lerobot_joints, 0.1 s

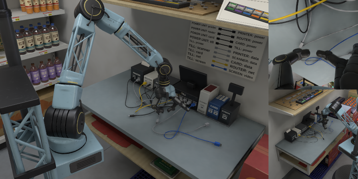R joints -51 38 -57 118 39 42 -4, 639 37 73, 7 -11 -99, 91 -40 11, 18, tips 0 -22 158, 30 125 157, 0 19 160, -30 123 159. Torso joints 457. Base. Camera -126 -818 851, 47 73 -49, 85 -53 2
{"j1.pos": -51.5, "j2.pos": 37.6, "j3.pos": -57.2, "j4.pos": 117.7, "j5.pos": 38.7, "j6.pos": 42.0, "j7.pos": -3.9, "grip.pos": 12, "thumb_x.pos": 0.0, "thumb_y.pos": -21.8, "thumb_z.pos": 158.0, "index_x.pos": 30.3, "index_y.pos": 124.6, "index_z.pos": 156.8, "middle_x.pos": 0.0, "middle_y.pos": 19.3, "middle_z.pos": 159.8, "ring_x.pos": -30.3, "ring_y.pos": 122.9, "ring_z.pos": 158.7, "t1.pos": 456.8, "forward.pos": 0.0, "left.pos": 0.0, "turn_left.pos": 0.0}

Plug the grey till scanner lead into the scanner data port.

{"j1.pos": -54.8, "j2.pos": 41.7, "j3.pos": -61.8, "j4.pos": 116.9, "j5.pos": 39.6, "j6.pos": 49.1, "j7.pos": 8.7, "grip.pos": 12, "thumb_x.pos": 0.0, "thumb_y.pos": -21.5, "thumb_z.pos": 158.3, "index_x.pos": 30.3, "index_y.pos": 124.5, "index_z.pos": 157.2, "middle_x.pos": 0.0, "middle_y.pos": 19.2, "middle_z.pos": 159.8, "ring_x.pos": -30.3, "ring_y.pos": 124.9, "ring_z.pos": 156.9, "t1.pos": 457.2, "forward.pos": 0.0, "left.pos": 0.0, "turn_left.pos": 0.0}
